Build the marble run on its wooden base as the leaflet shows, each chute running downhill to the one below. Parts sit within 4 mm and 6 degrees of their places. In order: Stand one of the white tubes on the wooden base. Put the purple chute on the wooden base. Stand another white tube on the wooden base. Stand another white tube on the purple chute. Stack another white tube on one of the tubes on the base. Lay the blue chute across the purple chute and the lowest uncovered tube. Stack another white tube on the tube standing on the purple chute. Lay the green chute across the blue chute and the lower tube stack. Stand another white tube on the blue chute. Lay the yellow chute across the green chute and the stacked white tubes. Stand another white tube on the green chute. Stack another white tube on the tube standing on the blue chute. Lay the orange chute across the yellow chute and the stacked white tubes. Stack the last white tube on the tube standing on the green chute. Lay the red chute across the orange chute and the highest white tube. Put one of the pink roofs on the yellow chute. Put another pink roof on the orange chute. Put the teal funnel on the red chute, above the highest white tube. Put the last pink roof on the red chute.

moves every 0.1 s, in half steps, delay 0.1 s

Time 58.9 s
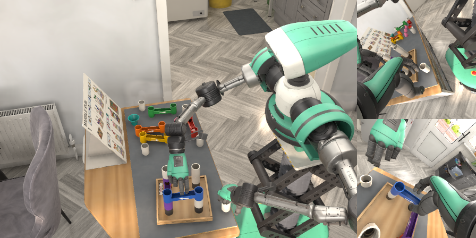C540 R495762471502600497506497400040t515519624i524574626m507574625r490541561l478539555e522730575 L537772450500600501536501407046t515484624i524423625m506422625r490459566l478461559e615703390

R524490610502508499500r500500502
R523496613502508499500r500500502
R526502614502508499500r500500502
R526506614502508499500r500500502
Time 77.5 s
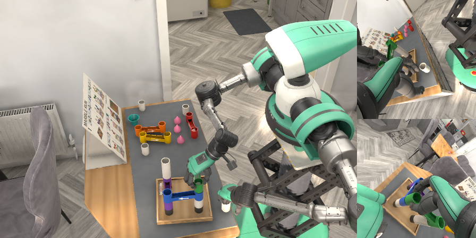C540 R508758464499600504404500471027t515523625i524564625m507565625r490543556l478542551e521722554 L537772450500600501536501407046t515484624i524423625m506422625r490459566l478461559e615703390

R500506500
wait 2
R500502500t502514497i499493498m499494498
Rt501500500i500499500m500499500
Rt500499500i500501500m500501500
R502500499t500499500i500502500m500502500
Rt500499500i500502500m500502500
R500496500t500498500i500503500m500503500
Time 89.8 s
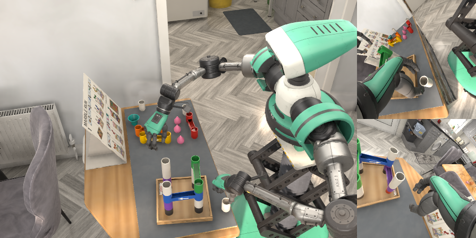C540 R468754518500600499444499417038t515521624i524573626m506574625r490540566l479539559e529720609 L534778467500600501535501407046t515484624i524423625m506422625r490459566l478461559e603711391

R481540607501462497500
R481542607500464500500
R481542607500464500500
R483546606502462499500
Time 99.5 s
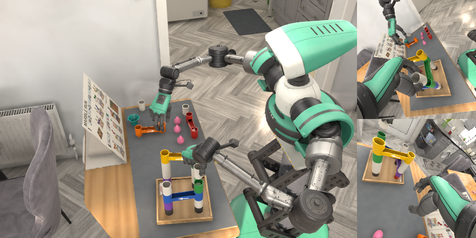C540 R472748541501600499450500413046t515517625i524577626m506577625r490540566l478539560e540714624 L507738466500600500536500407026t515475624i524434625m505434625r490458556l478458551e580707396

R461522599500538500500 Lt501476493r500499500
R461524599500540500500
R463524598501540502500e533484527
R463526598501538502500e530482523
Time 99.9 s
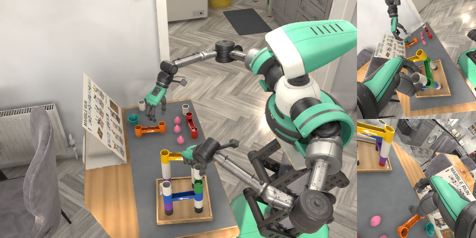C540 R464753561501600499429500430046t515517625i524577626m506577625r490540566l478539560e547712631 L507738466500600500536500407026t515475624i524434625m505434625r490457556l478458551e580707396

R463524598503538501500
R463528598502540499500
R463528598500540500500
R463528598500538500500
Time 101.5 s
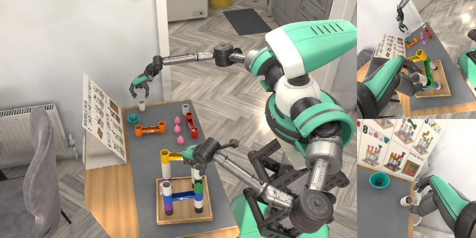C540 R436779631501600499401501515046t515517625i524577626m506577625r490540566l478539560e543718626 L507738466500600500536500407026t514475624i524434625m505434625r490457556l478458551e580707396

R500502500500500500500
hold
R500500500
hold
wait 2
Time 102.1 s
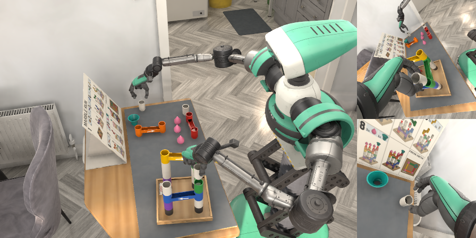C540 R435780631500600499401501514046t515517625i524577626m506577625r490540566l478539560e543718626 L507738466500600500536500407026t514475624i524434625m505434625r490457556l478458551e580707396

hold
R501516497 L500512500502500499500
R501532496e496504495 L500524500
R501548496 L501530497502500499500
R499548498t500503500i500496500m500498500 L502526499
R501542497t500505500i500494500m500495500 L500522500
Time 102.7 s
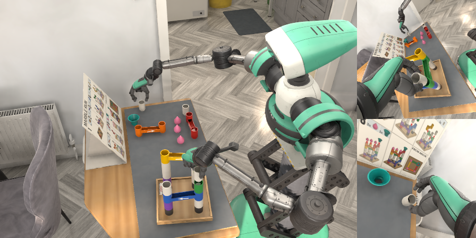C540 R435787630501600499401501514046t515517625i524577626m506577625r490540566l478539560e542720624 L507742465501600501536501407026t514475624i524434625m505434625r490457556l478458551e582709395

R502528499t500505500i500494500 L500516500
R501514502t500505500i500494500m500495500 L500514500
Rt500505500i500494500m500495500 L502514499
Ri500494500m500495500 L502512499
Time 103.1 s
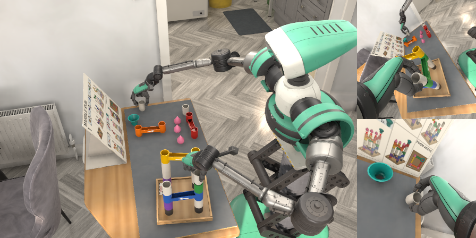C540 R436792630501600499401501515034t515522625i524570626m506571625r490540566l478539560e541722623 L507746466500600501536501407026t514475624i524434625m505434625r490457556l478458551e582710395

R500500500t500502500m500495500 L502510499
Ri499497499m501500500
Rt501512497i499494498m500497498r500500499l501501499 Li498513496m501511496
Rt502522494i498490497m500493497r500500497l501500497
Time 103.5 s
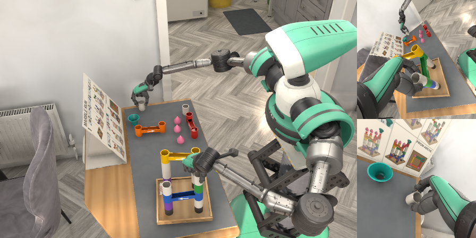C540 R435792630500600499401501515031t515522625i524567626m507568625r490540566l478539560e541722623 L507747465500600501536501407026t514475624i524434625m505434625r490457556l478458551e582710395

Rt503528491i498487496m499489496
Ri498486496r500500497l501500497
Rm499488496r500500497l501500497
R499498498 Lt502481495i498510497m500508497
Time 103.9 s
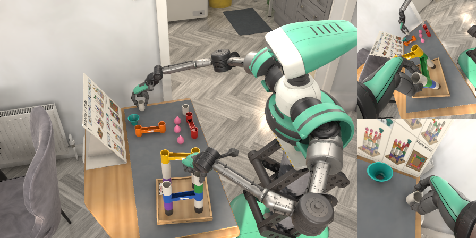C540 R436792630500600499401501515027t515526624i524567625m506569625r490540563l479539557e541722623 L507747465500600501536501407026t514475624i524434625m507433625r490457556l478458551e582710395

R501488497t501517495i498489497m500491497r500500497l500500498 L500502500t500494499i499503499m500503499
R502474493i498490497r500500497l500500498 Lt500501500i500499500m500499500
R507456472l500500498 L500500500t500501500i500499500m500499500
R513446447r500501497l500501498 Lt500501500i500498500m500498500
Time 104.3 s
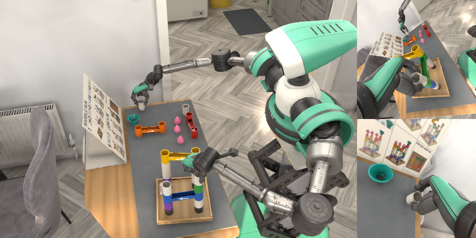C540 R436789629500600499401501515027t515525624i524566625m506568625r491540559l479539554e543720625 L507747466500600501536501407029t514477624i524433625m507432625r490457556l478458551e582710395

R519442421500496500500t502519495 Lt500502500i500498500m500498500
R522442407500494500500t502522494i498488497m500490497l500501499 L502496499t500505500i500493500m500494500r500501501l500501501
R524444400499494498500t503524492i498487496m500489496r499501499l500501499 L500486500t501507500i500492500m500493500r500503503l501502503
R524446400499494498500t503526492i498486496m500488496 L500472500t501504500i500494500r500502506l501502505
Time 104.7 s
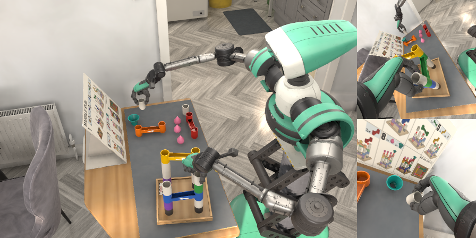C540 R440777613500600500401500512027t515525624i524566625m506568625r491541557l479540552e547716630 L507747465501600501536501407037t514480624i524428625m507428625r490458557l478459551e582710395

R526448400499492498500r499501499l500501499 L501458496r500500505
R525448398499492498500r500502499l500501499e493486498 L503450484i500498500m500498500r500500504
R524448396499492498500 L507458455500494500500l500500502
R524450396497494499500 L514474427500490500500t500501500r500500502
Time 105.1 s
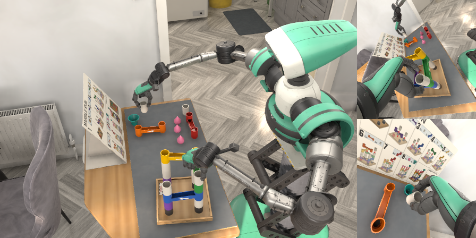C540 R445766593500600500400500508027t515526624i524566625m506568625r490542556l478542551e546714629 L508738464500600501536501407045t515483624i524423625m507423625r490459562l479461556e583707394

R524452396500494500500 L518494402500488500500r500500502l500500502e566482476
R525450398500492500500 L519510393498488501500r500500502l500500502e571482479
R524452396499492498500 L517526392498486501500r500500502
R524452396499492498500 L518538400497486499500l500500502
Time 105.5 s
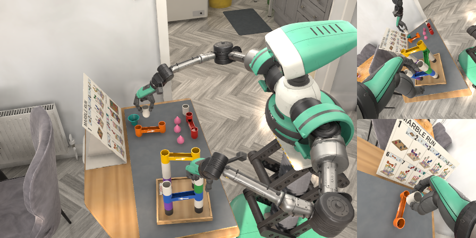C540 R450756572500600500400500503027t515526624i524566625m506568625r490543556l478542551e541715625 L511738444499600501544501410046t515484624i524423625m507423625r490460565l478461558e597704390

R524454396500494500500e461496461 L515550423499488498500r500500501
R524454396500494500500 L511552447500492500500
R524456396500494500500 L505544473498496501500
R526460395499492498500 L502530489498498501500
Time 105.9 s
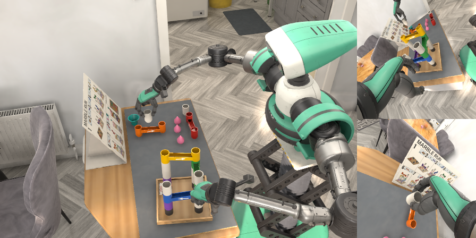C540 R456747551500600500400500498027t515526624i524566625m506568625r490543556l478542551e532714616 L514748430499600501551501414046t515484624i524423625m507423625r490460566l478461560e605704390

R524458396499492498500t502522494i498488497m500490497 L499514498
R524458394500492500500t503524493m500489496e456490435
R526460393500494500500t502522493e458486430
R527462393500494500500t502518495i499490497m499491497e461484427
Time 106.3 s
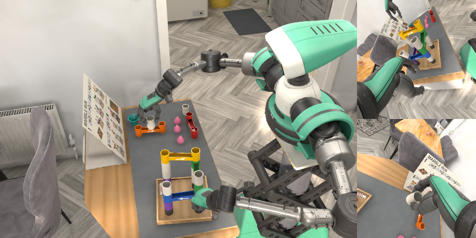C540 R461739530500600500400500493027t515526624i524566626m506568625r490543556l478542551e524713603 L513751429499600501551501414046t515484624i524423625m507423625r490460566l478461560e605704390

R527462393500494500500
R526466393500492500500
R526466393498492501500m500491497
R527470391498492501500
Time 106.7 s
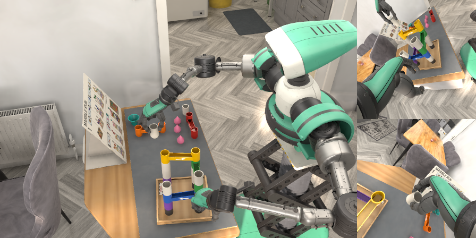C540 R466731508501600500401501488027t515526624i525566626m505568625r490543556l478542551e517710586 L513751429499600500551501414046t515484624i524423625m507423625r490460566l478461560e605704390

R527474391500494500500e485476410
R527478391500494500500e490472408
R527482391498494501500t502519495i498490497
R529492390498494501500t503522494i498489497m500489496
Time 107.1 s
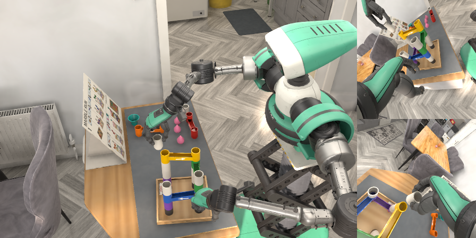C540 R472726486501600500401501484027t515525624i525566626m506568625r490543556l478542551e515705567 L513751429499600500551501414046t515484624i524423625m507423625r490460566l478461560e605704390

R526510395499494503500t503524492i497488496m500488495
R524528407t503525492i497487496
R515546435
R509556465500498500500
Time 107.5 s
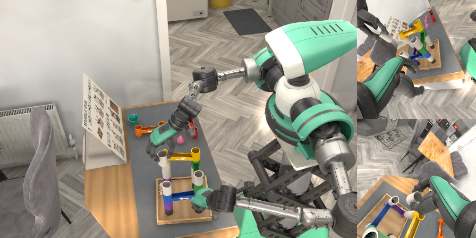C540 R478729465500600500402500481026t515526624i524566625m506568625r490543556l478542551e518705551 L513750429499600500551501414046t515484624i524423625m507423625r490460566l478461560e605704390

R502548489e503516497
R501534497t502518495i499491497m500491497
R500514500t502519495i499490497
Rt502518495i499491497m500492497
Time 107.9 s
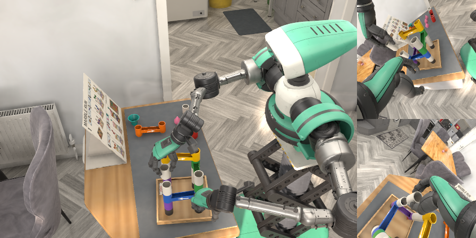C540 R478738463501600500402500480027t515525624i524566625m506568625r490543556l478542551e518708551 L513750429499600500551501414046t515484624i524423625m507423625r490460566l478461560e605704390

hold
hold
R502506499
R501512497
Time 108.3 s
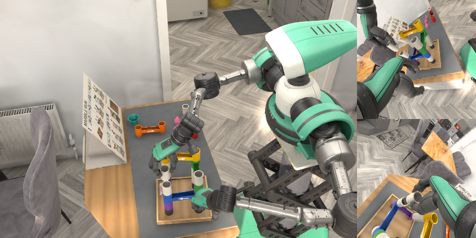C540 R478738462500600500402500480027t515525624i525566625m506568625r490543556l478542551e518708551 L513751429499600501551501414046t515484624i524423625m507423625r490460566l478461560e605704390

R503516497
R503516497
R501520497
R501522497
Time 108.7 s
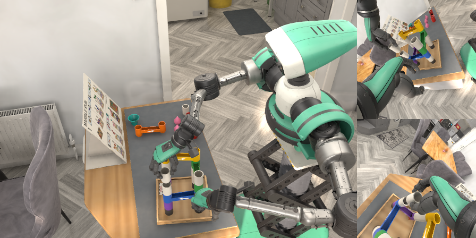C540 R479742462500600499402500480027t515525624i525566625m506568625r490543556l478542551e519710550 L513751429499600501551501414046t515484624i524423625m507423625r490460566l478461560e605704390

R500522500
R500518500
R500514500
R500512500
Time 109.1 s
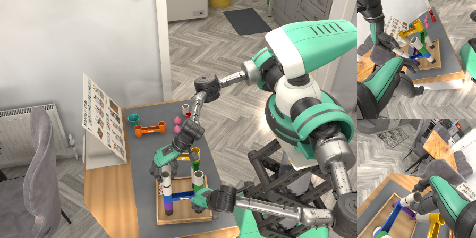C540 R479746461501600500402500480027t515525624i525566625m506568625r490543556l478542551e519712551 L513750429499600501551501414046t515484624i524423625m507423625r490460566l478461560e605704390

R502512499
R500510500
hold
Rt503519495i498490498m500491497
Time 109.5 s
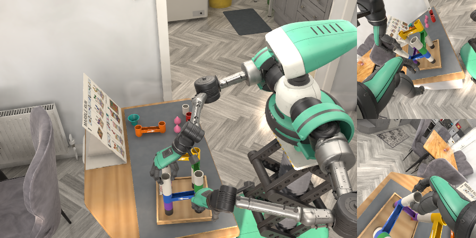C540 R479748461500600499402500480027t515525624i525565625m506568625r490543556l478542551e519713551 L513750429499600500551501414046t515484624i524423625m507423625r490460566l478461560e605704390

Rt503522494i497489497m500490497
Rt503524492i497488496m500488496
Rt502519495i498490497m500491497 L500500500
Rt501507499i500497499m500497499
R501502502t500499500i501501500m500501500
R501500502t500499500i500502500m500502500
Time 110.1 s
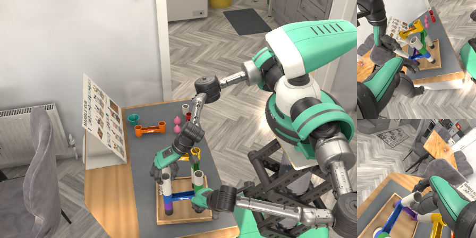C540 R479748461500600499402500480029t515524625i525566625m506569625r490543556l478542551e519713551 L514751429499600501551501414046t515484624i524423625m507423625r490460566l478461560e605704390

Rt500498500i500502500m500502500
Rt500498500i500502500m500502500
R500496500t500495500i500507500m500506500r500499501l500499501
R500486500t500494500i500508500m500507500r500499502
R501470502i499507500m500504500r500498506l501498505
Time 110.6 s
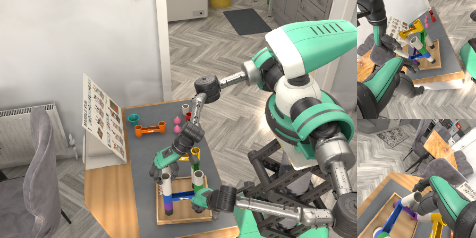C540 R478748461501600500402500480037t515521624i525572625m506574625r490543556l478541551e519712550 L513751429499600501551501414046t515484624i524423625m507423625r490460566l478461560e605704390

R500450506t500498500i499503500r500499504l501499504
R496436518501502502500r500497504l501498504
R490442550501512502500r500499505l500499505e488472532
R484460580500520500500t500503500i500497500m500498501r500499505
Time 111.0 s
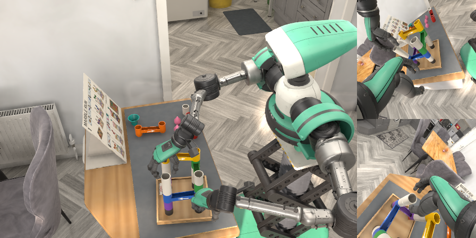C540 R478737464500600500402500481044t515517624i524576625m506576625r490540561l479539556e518708553 L513751429499600501551501414046t515484624i524423625m507423625r490460566l478461560e605704390

R477484602499530498500t501505500i500498500m500499500
R475500609499536498500t501513498i499494499m500495499r500501500l500501499
R476514612502542499500t500502500i500499500m500498500r500500501l501500500
R478520610502542499500t500498500e498512566
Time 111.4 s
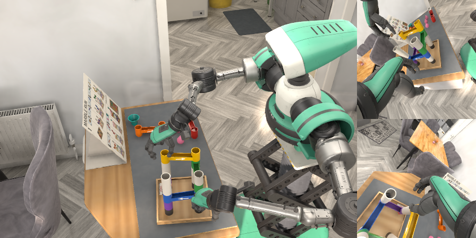C540 R473735484500600499400500503033t515525624i523572625m506573625r490540565l478539559e516710567 L513751429499600501551501414046t515484624i524423625m507423625r490460566l478461560e605704390

R478524610502542499500e502512565
R478526610502540499500e506514564
R478530610501540497500e509518561
R477532608499542498500e510518558
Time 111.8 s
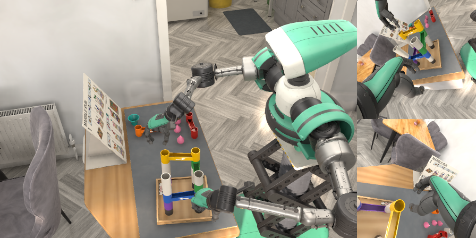C540 R469739506500600500405500531038t515521624i524573625m506573625r490540566l479539559e517712580 L513750429499600501551501414046t515484624i524423625m507423625r490460566l478461560e605704390

R478534605500542500500e513516555
R478534604502540499500
R478536605502540499500
R478540605502540499500
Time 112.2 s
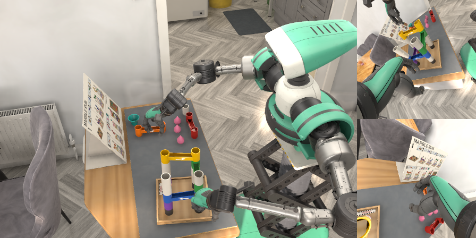C540 R464746527500600499418500557038t515521624i524573625m506573625r490540566l479539559e520716591 L513750429499600501551501414046t515484624i524423625m507423625r490460566l478461560e605704390

R479540603500542500500
R479542603500542500500e517510541
R479544603500540500500
R479546601502540499500
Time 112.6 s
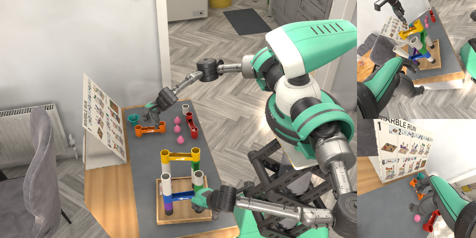C540 R459755549500600499438501578038t515521624i524573625m506573625r490540566l479539559e524719600 L513751429499600501551501414046t515484624i524423625m507423625r490460566l478461560e605704390

R478546599502540499500
R480550598500540500500
R481554596500540500500
R481558590501536502500e510510511
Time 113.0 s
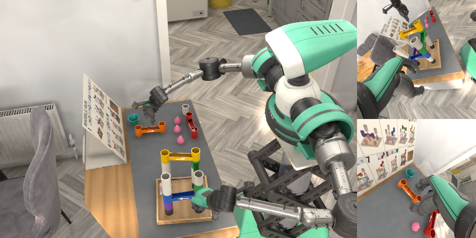C540 R454765569501600499462501593038t515521624i524573625m506573625r490540566l479539559e527722604 L513750429499600501551501414046t515484624i524423625m507423625r490460566l478461560e605704390

R484558574501528502500e507508508
R490552555500516500500
R496542531500508500500
R496526514
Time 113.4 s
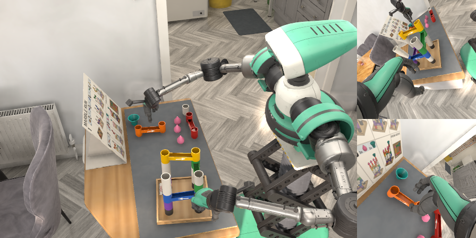C540 R451777582501600499478501598038t515521624i524573625m506573625r490540566l479539559e528724606 L513751429499600500551501414046t515484624i524423625m507423625r490460566l478461560e605704390

R499514503
hold
hold
hold
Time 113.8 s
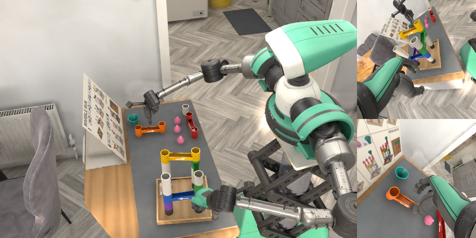C540 R451779583500600499479501598038t515521624i524573625m506573625r490540566l479539559e528725605 L513751429499600500551501414046t515484624i524423625m507423625r490460566l478461560e605704390

R501514497502500499500
R501530497
R501546497
R500552500
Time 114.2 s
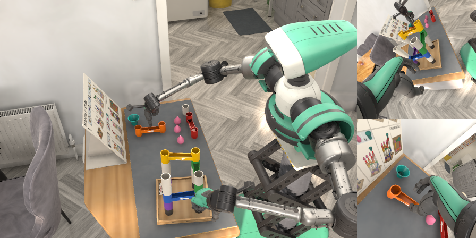C540 R451785583500600500479500598038t515521624i524573625m506573625r490540566l479539559e528727604 L513751429499600501551501414046t515484624i524423625m507423625r490460566l478461560e605704390

R499552498
R499544498t500502500i500497500m500497500
R500530500t500504500i500495500m500495500
R502518499t500504500i500495500m500495500
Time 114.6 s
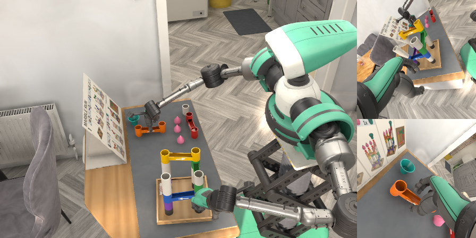C540 R451794582501600500479500598034t515522624i524571625m506571625r490540566l479539559e529730601 L513751429499600500551501414046t515484624i524423625m507423625r490460566l478461560e605704390

R501508502t500504500i500495500m500495500
Rt500504500i500495500m500495500
Rt500504500i500495500m500495500
Rt500504500i500495500m500495500
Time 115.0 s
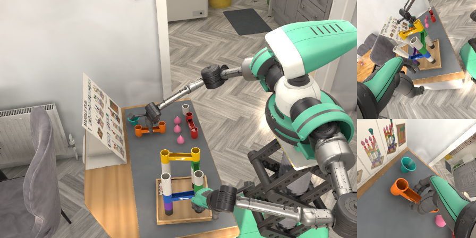C540 R451795583500600500479500598024t515526624i524565626m506565626r490540566l479539559e529731601 L513751429499600500551501414046t515484624i524423625m507423625r490460566l478461560e605704390

Rt499500500i500499500m500499500
Rt500510498i499496499m500496498r500501498l500501499
Rt502520494i498492497m500492496r500500497l500500498
Rt503526491i498488496m500489495l500500497
Rm499489495r500500497l501500497
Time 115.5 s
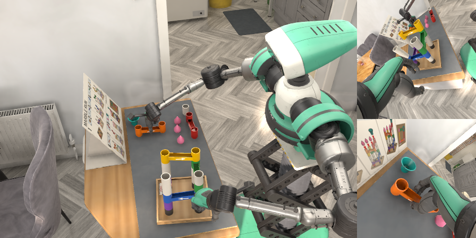C540 R451795583500600500479500598021t515528624i523564625m506564625r490540564l479539557e529731601 L513751429499600500551501414046t515484624i524423625m507423625r490460566l478461560e605704390

Rt502525492i499486496m499487495r500500497
R500498500r500500497l501501498
R500486500r500500497l500500498
R501472496t503525491l500500498
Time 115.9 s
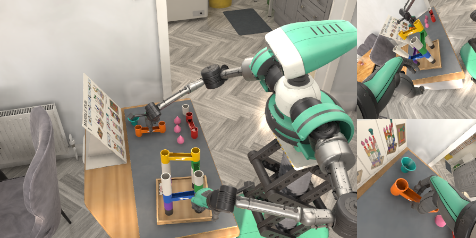C540 R451794583500600500479500598020t515528624i524563626m506563625r491540561l479540555e529730601 L513751429499600501551501414046t515484624i524423625m507423625r490460566l478461560e605704390

R504450482500496500500r500500497l500500498
R509432461500490500500e494476508
R515422440500478500500e493472509
R520420425500468500500r499501499l500501499
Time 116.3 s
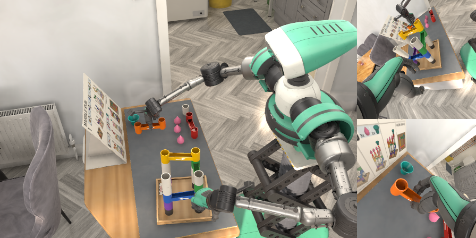C540 R453782576500600500472500596020t515528624i524563626m506563625r491540558l479540553e528726603 L513750429499600500551501414046t515484624i524423625m507423625r490460566l478461560e605704390

R523426415499462498500
R520426412499460498500
R520430408499460498500r500501499l500501499
R520430408500460500500e483478483
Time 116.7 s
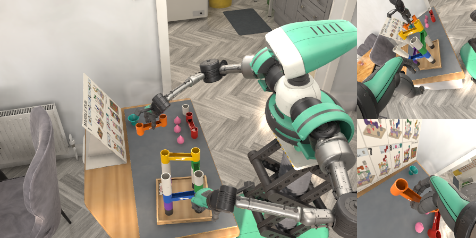C540 R457767558500600500447500585020t515528624i524563626m506563625r490541557l479541552e526723602 L513751429499600500551501414046t515484624i524423625m507423625r490460566l478461560e605704390

R522434407500460500500e482476479
R522434407500460500500r500502499e480478473
R523436405499460498500e480480467
R523438405499460498500e480478462
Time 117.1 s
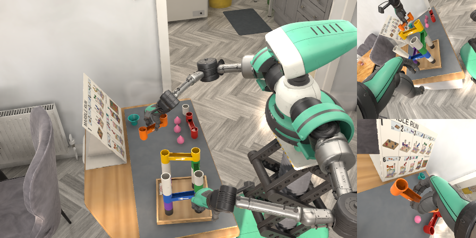C540 R462754539500600500425500566020t515528624i524563626m506563625r490542556l478541551e522718597 L514751429499600500551501414046t515484624i524423625m507423625r490460566l478461560e605704390

R523438405498460501500
R523440405498460501500
R523440403500460500500
R522442401500460500500
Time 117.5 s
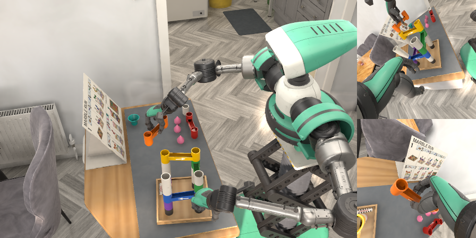C540 R467741520500600500410500543020t515528624i524563626m506563625r490543556l478541551e518714587 L514751429499600500551501414046t515484624i524423625m507423625r490460566l478461560e605704390

R522444401500460500500e485470446
R525446402498460501500e487468445
R524446400498460501500e490468442
R524452400497462499500e492472437
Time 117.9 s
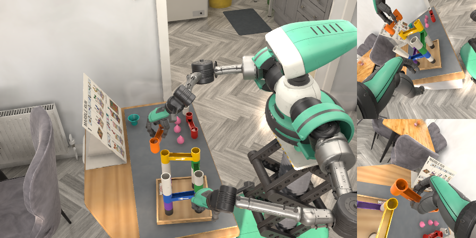C540 R472730500500600500401500516020t515528624i524563626m506563625r490543556l478541551e516708576 L513751429499600500551501414046t515484624i524423625m507423625r490460566l478461560e605704390

R523458398500464500500e497468437
R523468405498468501500e499460445
R518490426498480501500e502470459
R512514451498490501500
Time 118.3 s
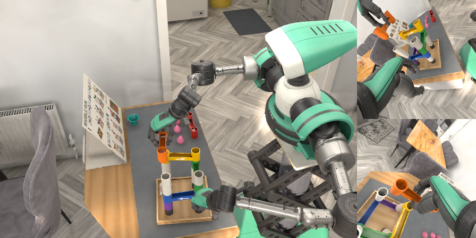C540 R476724481500600500400500494020t515528624i524563626m506563625r490543556l478541551e515701564 L513750429499600501551501414046t515484624i524423625m507423625r490460566l478461560e605704390

R506528476
R502526493
R500516500
hold
